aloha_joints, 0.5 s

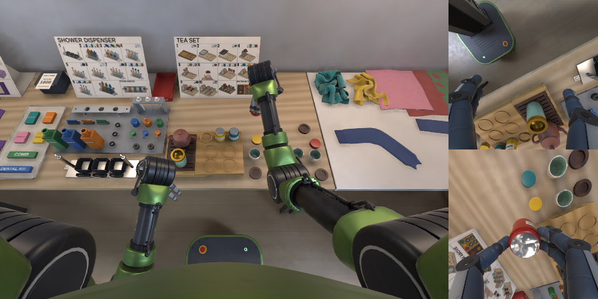R joints -11 28 84 -20 -76 -151, 679 -140 1004, 0 0 -100, -95 33 -1, 39, tips 0 -27 145, 12 30 147, -12 28 146. L joints -13 -22 136 -37 -95 -122, 341 232 967, 0 0 -100, 57 82 0, 126, tips 0 75 145, 12 -74 146, -12 -74 146. Torso joints 707. Base. Head 0 62. Camera 98 0 1694, 47 0 -88, 0 -100 0
[-0.220, -0.382, 2.367, -0.646, -1.657, -2.123, 1.00, 0.000, 0.075, 0.145, 0.012, -0.074, 0.146, -0.012, -0.074, 0.146, -0.195, 0.483, 1.472, -0.342, -1.335, -2.642, 0.31, 0.000, -0.027, 0.145, 0.012, 0.030, 0.147, -0.012, 0.028, 0.146, 0.707, 0.000, 0.000, 0.000, -0.001, 1.082]

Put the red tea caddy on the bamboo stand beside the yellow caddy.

[-0.219, -0.382, 2.367, -0.645, -1.656, -2.123, 1.00, 0.000, 0.076, 0.145, 0.012, -0.074, 0.147, -0.012, -0.074, 0.147, -0.471, 0.504, 1.433, -0.487, -1.426, -2.396, 0.19, 0.000, -0.004, 0.136, 0.012, 0.009, 0.141, -0.012, 0.010, 0.141, 0.707, 0.000, 0.000, 0.000, -0.002, 1.081]
